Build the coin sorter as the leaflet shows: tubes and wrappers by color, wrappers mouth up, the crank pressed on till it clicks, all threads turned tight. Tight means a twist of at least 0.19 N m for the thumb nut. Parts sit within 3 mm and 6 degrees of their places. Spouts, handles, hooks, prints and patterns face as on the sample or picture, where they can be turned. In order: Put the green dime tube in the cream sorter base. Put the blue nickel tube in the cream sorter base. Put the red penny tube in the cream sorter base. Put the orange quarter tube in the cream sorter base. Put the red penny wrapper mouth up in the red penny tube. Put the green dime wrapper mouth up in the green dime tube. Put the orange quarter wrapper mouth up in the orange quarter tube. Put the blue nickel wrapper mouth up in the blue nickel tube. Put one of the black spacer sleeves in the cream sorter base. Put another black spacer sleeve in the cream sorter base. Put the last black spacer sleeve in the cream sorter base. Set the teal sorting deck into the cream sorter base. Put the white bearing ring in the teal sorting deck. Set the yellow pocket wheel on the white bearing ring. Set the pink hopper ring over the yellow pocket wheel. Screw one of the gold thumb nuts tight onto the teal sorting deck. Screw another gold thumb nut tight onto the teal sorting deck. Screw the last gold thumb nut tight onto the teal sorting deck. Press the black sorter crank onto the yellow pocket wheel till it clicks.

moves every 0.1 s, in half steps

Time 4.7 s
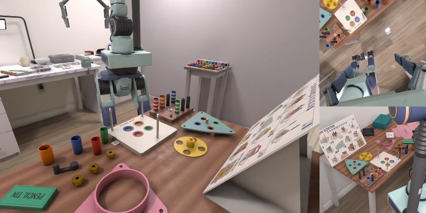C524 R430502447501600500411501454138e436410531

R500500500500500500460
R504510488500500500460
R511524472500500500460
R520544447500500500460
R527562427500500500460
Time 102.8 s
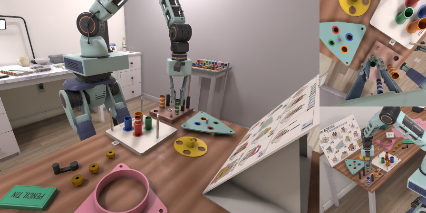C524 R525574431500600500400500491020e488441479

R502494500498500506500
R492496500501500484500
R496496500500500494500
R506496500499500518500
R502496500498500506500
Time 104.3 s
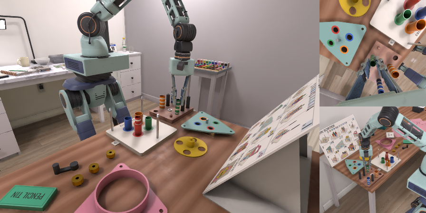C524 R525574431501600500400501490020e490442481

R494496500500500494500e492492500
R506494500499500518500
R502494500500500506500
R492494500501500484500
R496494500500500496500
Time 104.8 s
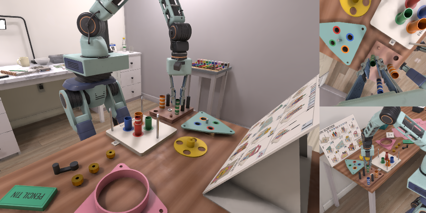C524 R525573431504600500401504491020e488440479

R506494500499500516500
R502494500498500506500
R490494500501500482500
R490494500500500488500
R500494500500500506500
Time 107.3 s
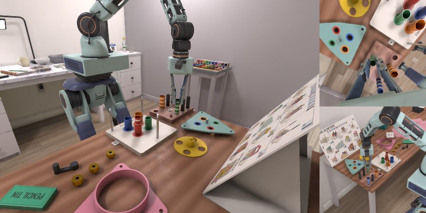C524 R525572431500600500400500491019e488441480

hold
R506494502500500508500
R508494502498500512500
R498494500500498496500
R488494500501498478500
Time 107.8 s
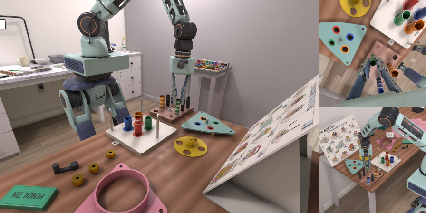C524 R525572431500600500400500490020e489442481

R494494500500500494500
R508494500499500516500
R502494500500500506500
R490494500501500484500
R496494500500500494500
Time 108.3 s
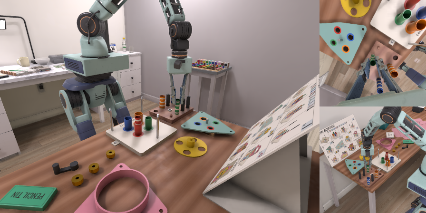C524 R525572431504600500401504490020e487439479

R508494500499500516500e527528529
R504494500500500506500e507508514
R490494500501500482500e471468481
R490494500501500486500e477476487
R500494500500500506500e506506510
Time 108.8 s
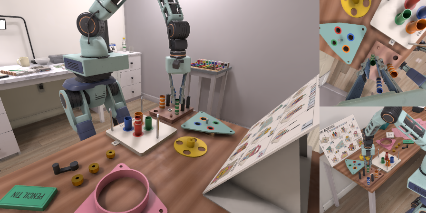C524 R524572431505600500401505490020e486439480

Re513514517
R502494500498500504500
hold
R500494500500500500500
hold
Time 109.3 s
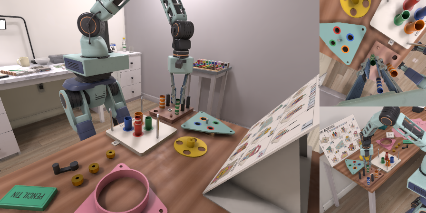C524 R525572431500600500400500490019e488441482

hold
R500496500
R500498500500500500506
hold
hold
R498502502
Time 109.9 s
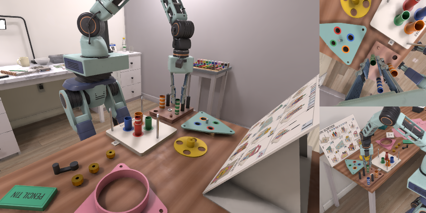C524 R525571431500600500400500490026e488441482

R498504502
R498514500
R500524500
R500520500
hold
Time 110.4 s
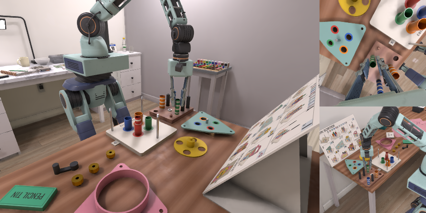C524 R525575431500600500400500490026e490443481

hold
R500498500500500500492
R500500500
hold
hold
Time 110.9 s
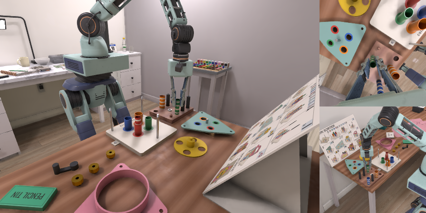C524 R525575431500600500400500490020e490443481

R498500500
R498496500
R498492500
hold
hold
R504492500500500508500
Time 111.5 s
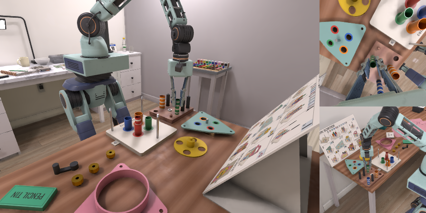C524 R525575431500600500400500490020e490442481

R506492500500500512500
R498492500500500496497
R490492500501500480500
R496492500500500496500
R506492500499500516500
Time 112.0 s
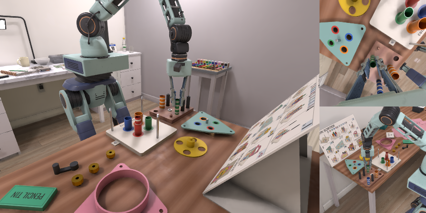C524 R525575431503600500400503491020e489441480

R502492500500500506500
R492494500501500484500
R496494500500500494500
R506494500499500516500
R502494500500500506500
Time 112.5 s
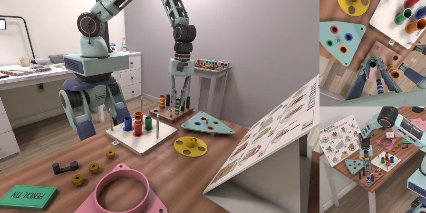C524 R526574431496600500401496491020e490443482

R490494500501500482500
R490492498501500486500
R500492500498500506500
R504494500498500510500
R502494500
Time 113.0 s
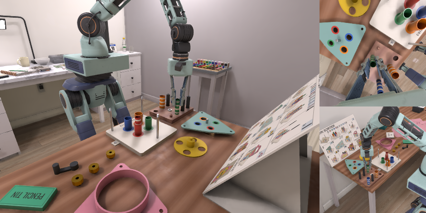C524 R525574431500600499400500491019e489442481

hold
hold
R504494500500500508500
R506494500500500512500
R498494500500500496500
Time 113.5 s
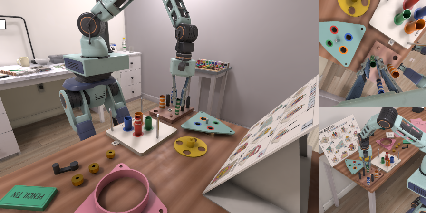C524 R526574431495600499401495491020e491444483

R488494500501500478500
R496494500500498494500
R506494500499498518500
R502494500500500506500
R490494500501500484500
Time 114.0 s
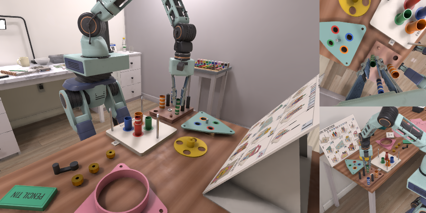C524 R525574431501600500400501490020e490443481

R496494500500500494500
R508494500499500516500
R502494500500500506500
R490494500501500482500
R490494500501500486500
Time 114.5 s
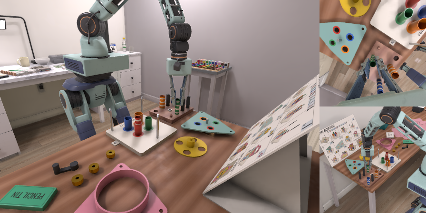C524 R525573431505600500401505491020e487440479

R500494500500500506500
R504494500
R502494500498500504500
hold
hold
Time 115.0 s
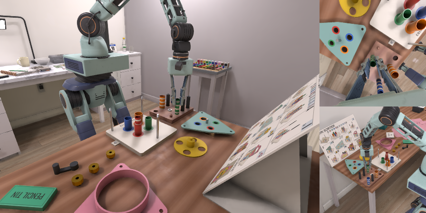C524 R525573431500600500400500491019e489441481

R504494500500500508500
R508494500500500512500
R498494500500500496500
R488494500501500478500
R494494500500500494500
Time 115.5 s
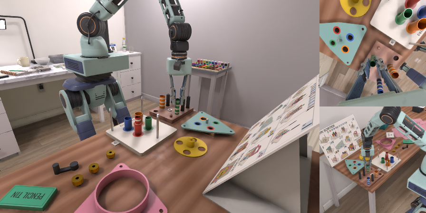C524 R525573431504600500401504491020e487440479

R506494500499500518500
R502494500500500506500
R490494500501500484500
R496494500500500494500
R508494500499500516500
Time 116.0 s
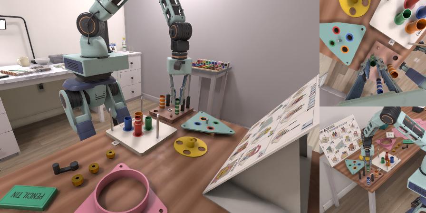C524 R525573431500600500400500491020e488440480

R504494500500500504500
R490494500501498482500
R490494500501500486500
R500494500500500506500
hold
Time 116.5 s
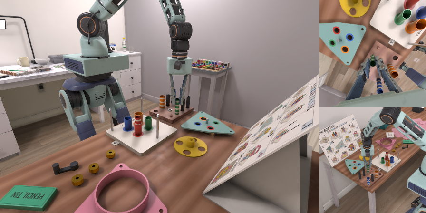C524 R525573431501600500400501491020e487440479

R502494500498500504500
hold
hold
R504496500500500508500
R508494500500500512500
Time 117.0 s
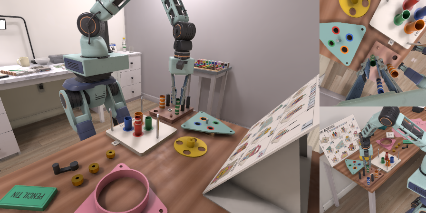C524 R526573431497600499400496491020e489442481

R498494500500500496500
R488494500501498478500
R494494500500500494500
R508494500499500516500
R504494500500500506500
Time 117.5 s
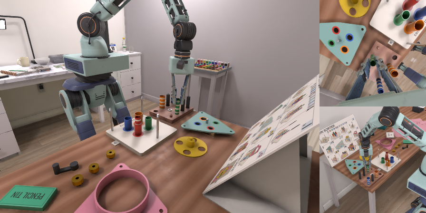C524 R525572431498600500400498491020e489442481

R490494500501500484500
R494496500500500494500
R508496500499500516500
R504496502500500506500e509510514
R490494500501500484500
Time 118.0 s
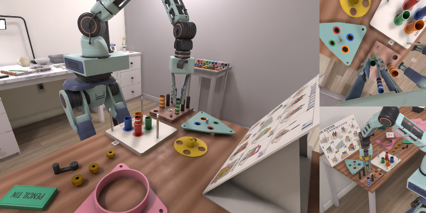C524 R526572431498600500400498491020e489442481

R490496500500500488500
R500494500500500506500
hold
hold
hold
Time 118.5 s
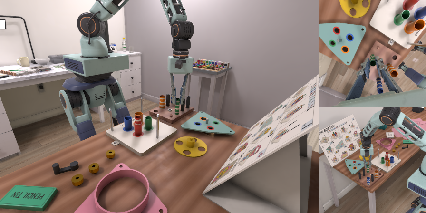C524 R525572431501600500400501491019e488441481

R506496500500500508500
R508494500500500512500
R498494500500498496500
R488494500501498478500
R494494500500500494500
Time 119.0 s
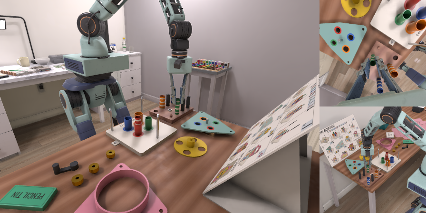C524 R525572431504600500401504490020e487439480

R508494500499500516500
R504494500500500506500
R490494500501500484500
R494496500500500494500
R508496500499500516500
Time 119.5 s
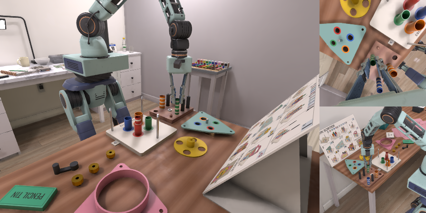C524 R525571431503600500400503491020e487439480

R504496502500500506500
R490494500501500482500
R488494500501500486500
R500494500498500506500
hold
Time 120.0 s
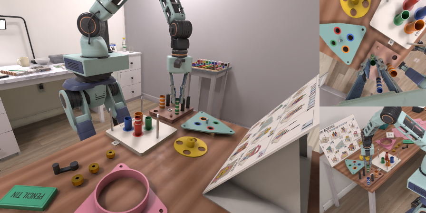C524 R525571431501600499400501491020e487439480

R504496500500500504500
R500496500
hold
R500496500500500502500
R506496500500500508500
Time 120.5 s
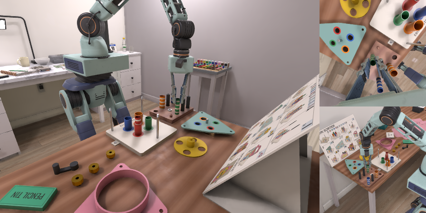C524 R525571431499600500400499491019e488440481

R508496500500500510500
R498494500500500494500
R486494499501498478500
R494494500500500494500
R508494500499500516500
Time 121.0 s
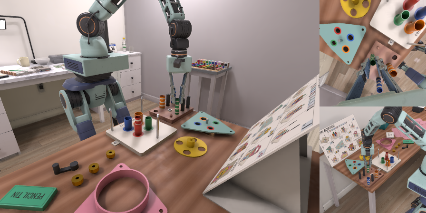C524 R525571431501600500400501491020e486439480

R506494502500500506500
R490494500501500484500
R494494500500500494500
R508494500499500516500
R506494500500500506500
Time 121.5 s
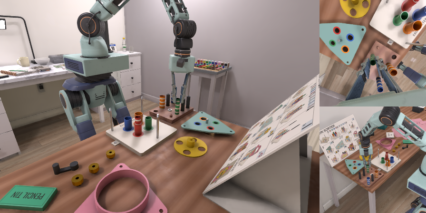C524 R526570431497600500401497491020e488441482

R490494500501500484500
R488494500501500486500
R500494500500500504500
R506494500500500510500
hold
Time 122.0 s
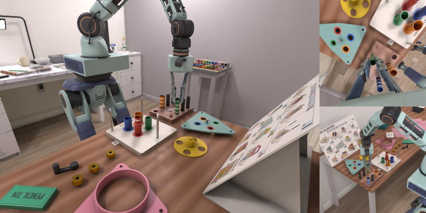C524 R525570431500600500400500491019e487439481

hold
R500494500
hold
R500496500
R500496500500500500506
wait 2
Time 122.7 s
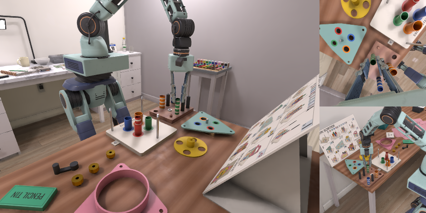C524 R525570431500600500400500491026e487439481

hold
R498504500
R498516500
R498526500
R500518500e512512502
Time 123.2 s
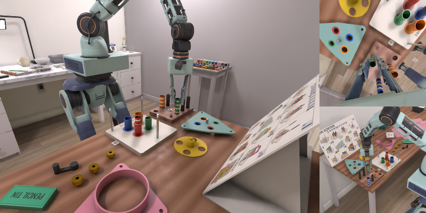C524 R525573431500600500400500491026e488441480

hold
R500500502
R500502500500500500492
R500500500
hold
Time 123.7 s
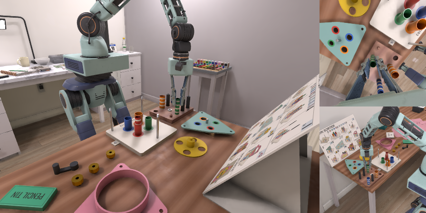C524 R525574431500600500400500491020e489442481

hold
hold
R498494500
R498492500
hold
R500490500
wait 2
R504492500500500508500
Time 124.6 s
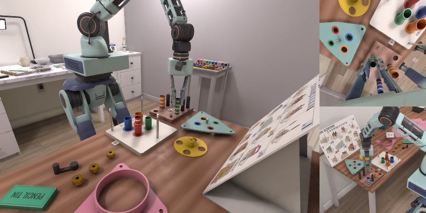C524 R525574431500600500400500491020e489442481

R506490500500500512500
R498490500500500496497
R488490500501500480500
R494492500500500494500
R506492500499500516500
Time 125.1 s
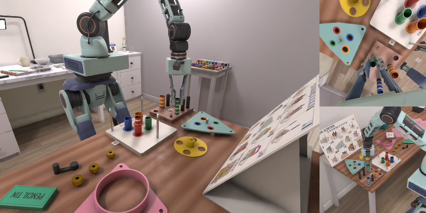C524 R525573431504600500400504491020e488440480

R504494500500500506500
R490494500501500484500
R494494500500500494500
R506494500497500516500
R504494500498500504500
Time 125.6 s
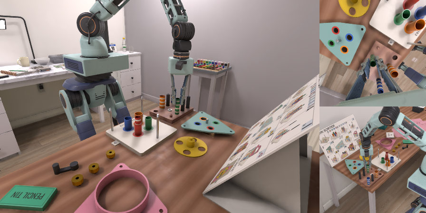C524 R526573431497600500400497491020e490443482

R488496500501500482500
R490496500503500486500
R502496500500500506500
hold
hold
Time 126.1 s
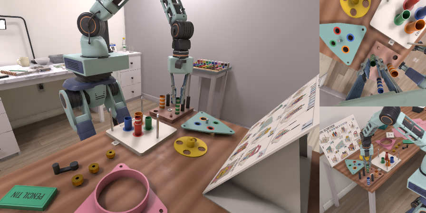C524 R525572431501600500400500491019e488440481

hold
hold
R498478498
R492450492502500500500
R475428475508500500500
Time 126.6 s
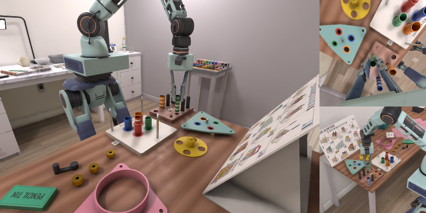C524 R524567430501600500400501491019e486438481

R456426456514500503500
R437442435520498503500e470480443
R423462425524498503500e481498423
R415480418526498503500e488514409
R417494421526498503500e494528404
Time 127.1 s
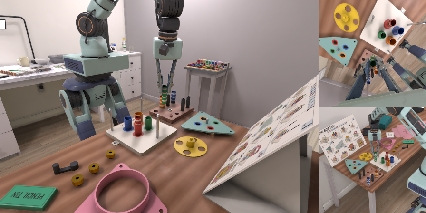C524 R510553415499599516400500490019e478434464

R427510429524498501500e500538408
R442524444520500501500
R465530469
R487528487502500502500
R498516498
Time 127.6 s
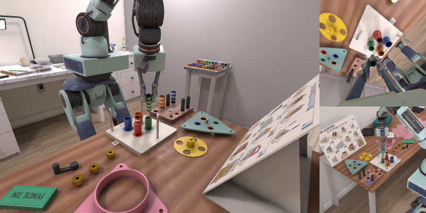C524 R495558400497595532401501489019e479443447

R500506500500500500500
hold
hold
hold
R500502500
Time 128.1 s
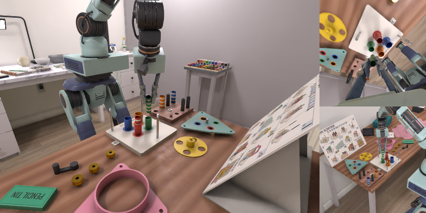C524 R495559400497595532401500489019e479443447

R498506500500498500500
R498508498502486500500
R498506498502474500500
R500506498500470500500
R500506498498468500500
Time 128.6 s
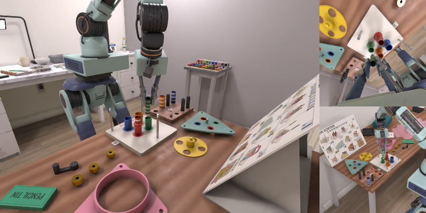C524 R494561400492594532403501474019e480444446

R500506500500468500500
R500504502500468500500
R500504500500468500500
R502502500500468500500
R502504500500468500500
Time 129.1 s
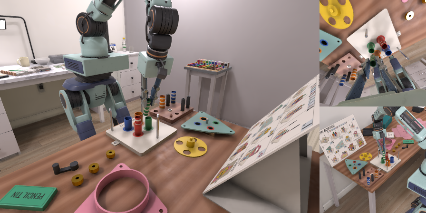C524 R494562400483595528416500446019e482445447

R500504500500468500500
R498504500500468500500
R500504500500470500500
R500502502500482500500
R500500500
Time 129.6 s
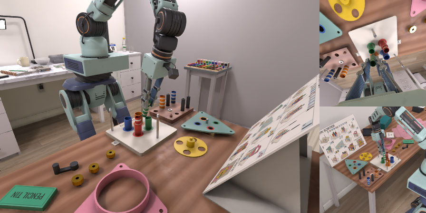C524 R494563400476594523432500427019e482445448

hold
hold
R500514500e510510502
R500530500
R500542502
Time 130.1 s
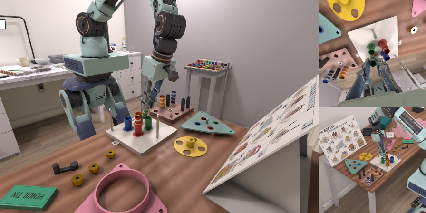C524 R494566400476595522432500426019e484447448

R498546502
R498536500
R500524500
hold
hold
